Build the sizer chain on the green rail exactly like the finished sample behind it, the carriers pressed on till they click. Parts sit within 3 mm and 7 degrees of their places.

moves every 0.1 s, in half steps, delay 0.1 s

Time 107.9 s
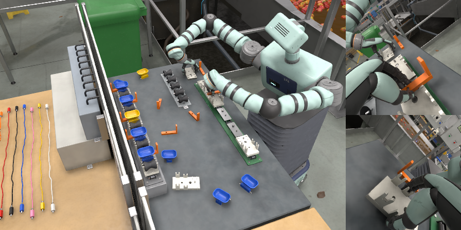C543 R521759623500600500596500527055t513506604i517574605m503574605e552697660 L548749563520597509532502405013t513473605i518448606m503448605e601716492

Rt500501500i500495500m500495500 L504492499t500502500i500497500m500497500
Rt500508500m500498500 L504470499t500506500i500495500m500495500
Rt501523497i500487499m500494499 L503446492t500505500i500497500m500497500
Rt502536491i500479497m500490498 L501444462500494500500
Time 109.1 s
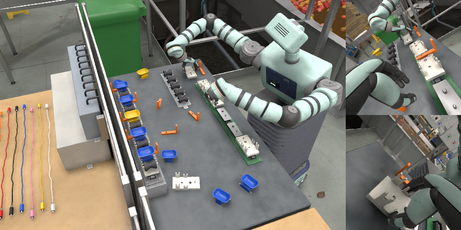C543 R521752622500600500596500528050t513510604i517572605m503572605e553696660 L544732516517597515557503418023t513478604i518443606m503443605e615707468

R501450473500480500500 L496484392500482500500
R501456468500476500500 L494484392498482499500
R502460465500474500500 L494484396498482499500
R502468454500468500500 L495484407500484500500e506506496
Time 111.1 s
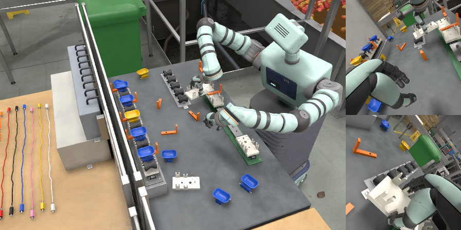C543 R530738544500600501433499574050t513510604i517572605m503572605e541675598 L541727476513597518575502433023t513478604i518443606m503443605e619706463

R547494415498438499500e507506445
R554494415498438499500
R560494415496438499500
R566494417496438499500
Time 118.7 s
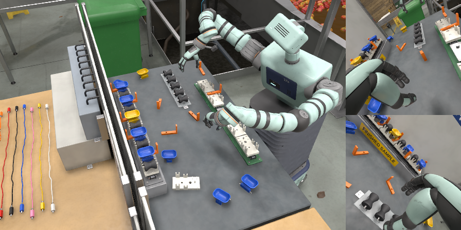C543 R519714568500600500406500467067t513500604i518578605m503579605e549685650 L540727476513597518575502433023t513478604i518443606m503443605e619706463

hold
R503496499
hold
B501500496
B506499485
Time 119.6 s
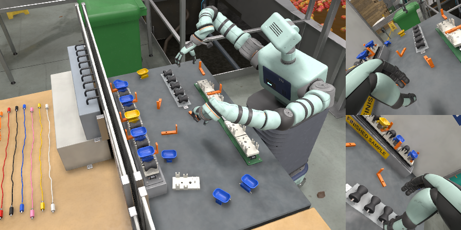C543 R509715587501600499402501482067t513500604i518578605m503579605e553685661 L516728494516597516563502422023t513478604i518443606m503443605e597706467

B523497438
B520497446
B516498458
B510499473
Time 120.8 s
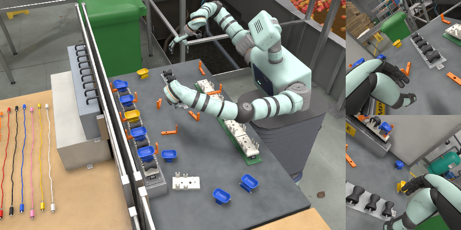C543 R506714607500600499400500498067t513500604i518578605m503579605e560685675 L498727514518597513550502413023t513478604i518443606m503443605e569706476

L507504526498502502500t500501500i500499500m500499500
L509514556496506506500t500506500i500493500m500494500
L508520578496508508500t500507500i500493500m500493500
L508524594496508510500
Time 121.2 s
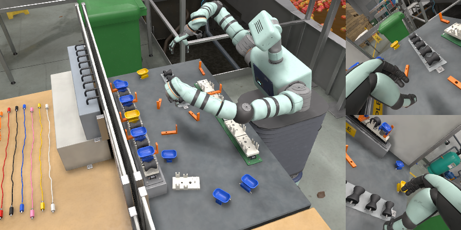C543 R506714607500600500400500498067t513500604i518578605m503579605e560685675 L499730524515598510547502412032t513482604i518438606m503438605e568708478

L510526602494510510500
L510526604494510510500
L510526604496510510500
L510526602496510512500
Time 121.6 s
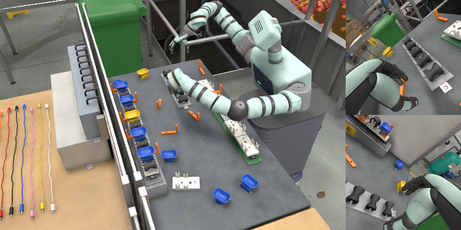C543 R506714607500600500400500498067t513500604i518578605m503579605e560685675 L500738550508600504539501408036t513485604i518436606m503436605e564712487

L510526602496508512500e485506560
L510524598496508510500e487502564
L508520578496508508500
L507512556498506508500
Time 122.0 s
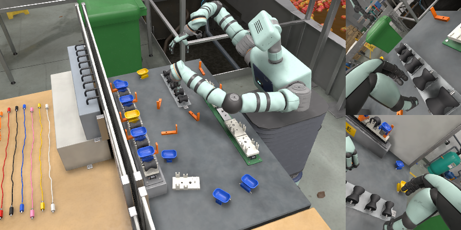C543 R506714607500600500400500498067t513500604i518578605m503579605e560685675 L501743568502600500533499406037t513485604i518436606m503436605e561712500

L505504526
hold
L504498498
hold
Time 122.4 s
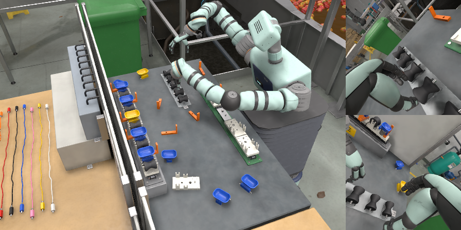C543 R506714607500600500400500498067t513500604i518578605m503579605e560685675 L501744572500600500532500405037t513485604i518436606m503436605e561713502

hold
hold
L504496496
hold
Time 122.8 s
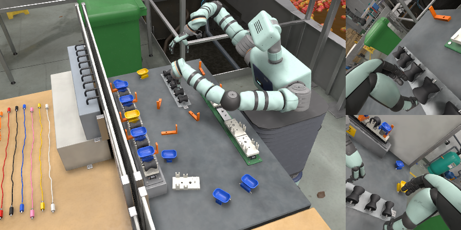C543 R506714607500600499400500498067t513500604i518578605m503579605e560685675 L501744572500600500532500405037t513485604i518436606m503436605e561713502

L504496496
hold
hold
L518508506
L530522513
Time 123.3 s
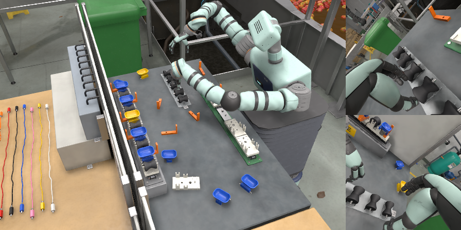C543 R506714607500600499400500498067t513500604i518578605m503579605e560685675 L502745572500600500532500405037t513485604i518436606m503436605e561714501

L522538506
L510546502
L504536500
L502520498
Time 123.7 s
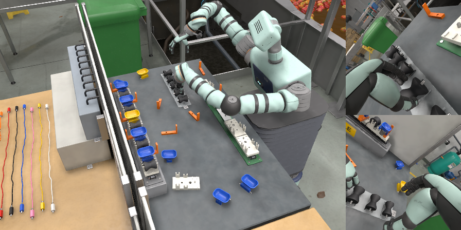C543 R506714607500600499400500498067t513500604i518578605m503579605e560685675 L505753573500600500533500405037t513485604i518436606m503436605e561719499

hold
hold
hold
Lt500495500i500506500m500505500
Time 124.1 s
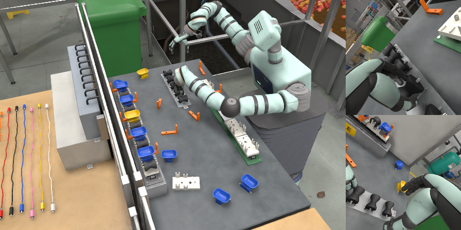C543 R506714607500600499400500498067t513500604i518578605m503579605e560685675 L505755573500600500532500405036t513485604i518436606m503436605e561720499

L502498498
Lt500495500i500506500m500505500
L504498500t500496500i500506500m500505500
Lt500496500i500506500m500505500
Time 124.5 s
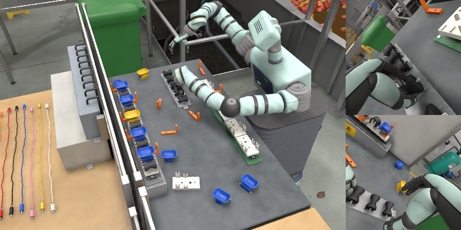C543 R506714607500600499400500498067t513500604i518578605m503579605e560685675 L505755573500600500532500405025t513480604i518443606m503441605e561720499

Lt500501500i500502499m501500500
Lt501491498i499506498m500502499
Lt502482495i499512496m500505498
Lt502476492i499515495m500507498
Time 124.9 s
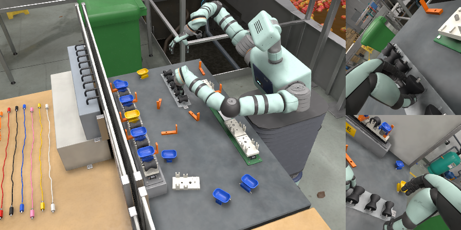C543 R506714607500600499400500498067t513500604i518578605m503579605e560685675 L505755573500600500532500405022t513478604i517445605m504443605e561720499

Lm500507497
L504482498t502477492i500516494m500508497
L506456498
L526440499
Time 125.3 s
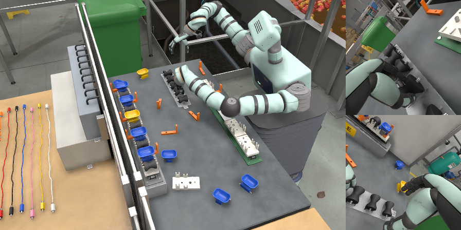C543 R506714607500600499400500498067t513500604i518578605m503579605e560685675 L506750573500600500533500405020t513478604i518446605m504443605e561718499

L560438499
L584448500
L596466498e513472450
L594462500e515466458
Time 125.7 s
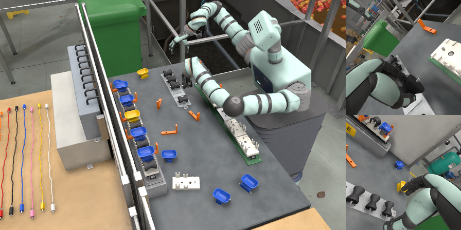C543 R506714607500600499400500498067t513500604i518578605m503579605e560685675 L523740573499600500533500406020t513478604i518446605m504444605e564711489

L582440500e515454472
L578442500
L586468500
L576500500
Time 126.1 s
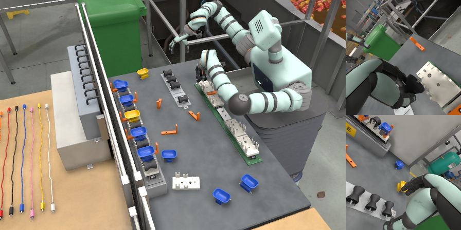C543 R506714607500600499400500498067t513500604i518578605m503579605e560685675 L539732573499600500533500405020t513478604i518446605m504444605e567701482

L546526499
L520530500
L508514500
hold
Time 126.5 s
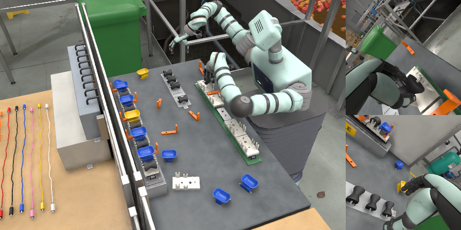C543 R506714607500600500400500498067t513500604i518578605m503579605e560685675 L544737573500600500533500405020t513478604i518446605m504444605e567703481

hold
L500502498506502482500
L496510498511502470500
L494510498508500478500
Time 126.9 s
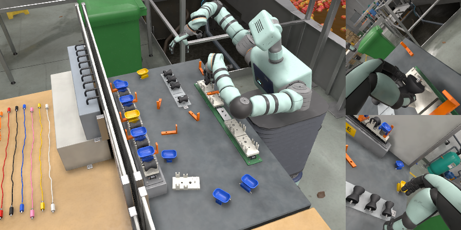C543 R506714607500600499400500498067t513500604i518578605m503579605e560685675 L544738574513599505532500405020t513478604i518446605m504444605e567707481

L494506498502500494500
L500504498498500506500
L504506500496500512500
L508510500494500518500
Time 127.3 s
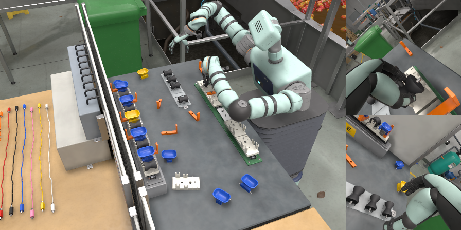C543 R506714607500600499400500498067t513500604i518578605m503579605e560685675 L543740574510599503532500405020t513478604i518446605m504444605e567708481

L510516500494500520500
L510518500496500512500
L506516500
L504512500
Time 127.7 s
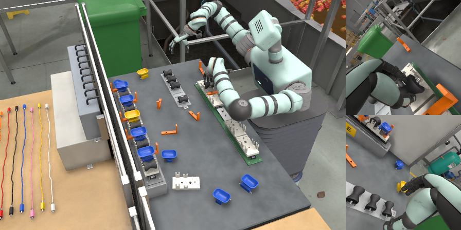C543 R506714607500600499400500498067t513500604i518578605m503579605e560685675 L544744574501600500532500405020t513478604i518446605m504443605e567708480

L504508498
L504502498
hold
hold
R516496520 Lt501482495i499512497m500506499
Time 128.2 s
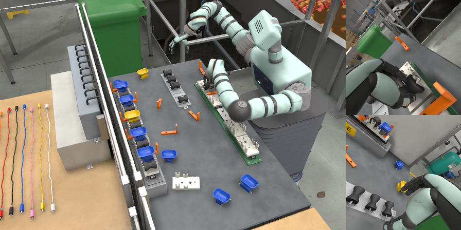C543 R506714607500600499400500498067t513500604i518578605m503579605e560685675 L544746574501600500532500405020t513478604i518446605m504444605e567709480

R531496545 L504494498t500494498i500504499m500502499
R545496565 Lt500501500i501500500m500500499
R550496575 Lt500502500i500499500m500499500
R543496565 Lt500502500i500499500m500498500
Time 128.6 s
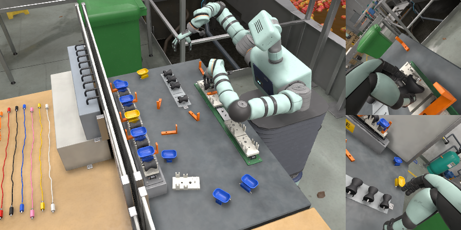C543 R514714620500600499400500498067t513500604i518578605m503579605e572692685 L544745574501600500532500405024t512480604i518444605m504442605e567709480

R531496545 L502494498t500502500i500498500m500498500
R518496522 L502478498t501504500i500496500m500496500
L502456498m500498500
L502434498t500502500i500497500
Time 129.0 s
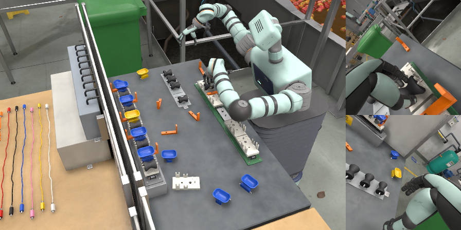C543 R518714627500600499400500498067t513500604i518578605m503579605e577697688 L544741574502600500532500405031t513483604i518440606m504439605e567706480

L502420498
L502416500i500499500m500499500
L502416500
L504416498
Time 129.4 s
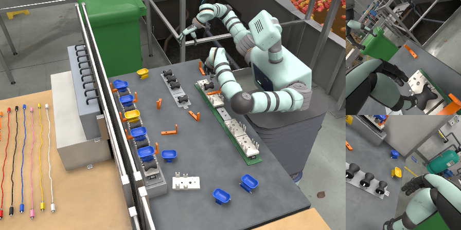C543 R518714627500600500400500498067t513500604i518578605m503579605e577696688 L544726574501600500532500405032t513484604i518439606m504438605e569695482

L504418498
L502432498
L502450500
L502474500
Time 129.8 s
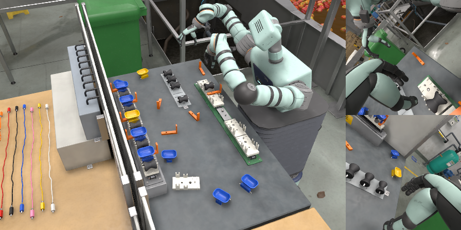C543 R518714627500600500400500498067t513500604i518578605m503579605e577696688 L544709574502600500532500405033t513484604i518439606m504438605e571687485

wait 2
L504498498
hold
L502496500
L496494502504496500500
